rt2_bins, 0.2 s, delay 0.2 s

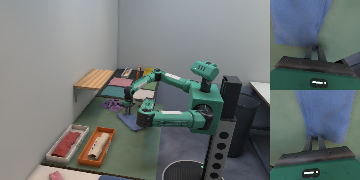R 637 -103 817, 1 1 -100, 67 74 1, 21. L 449 56 815, 1 -1 -100, -67 -74 0, 19. Base. Camera 322 1537 1754, 15 -91 -39, -98 -18 5

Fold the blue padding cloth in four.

0 127 127 128 128 128 128 190 127 127 128 128 129 128 193 128 128 128
